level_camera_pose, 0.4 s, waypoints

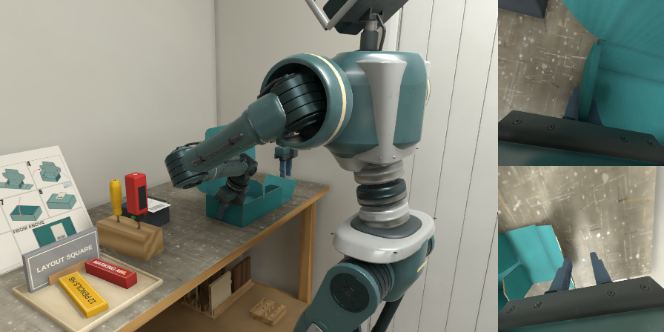R 152 435 1459, 0 100 0, 59 0 81, 35. L -90 481 1141, -38 89 26, 58 0 82, 9. Base. Camera 507, 0 27 96, 100 0 0
R538609615500600500559500581035 L478620535462589526558500582009 B500500500

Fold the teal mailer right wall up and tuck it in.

R532611607499600499559501581036 L478621535461588527558500581000
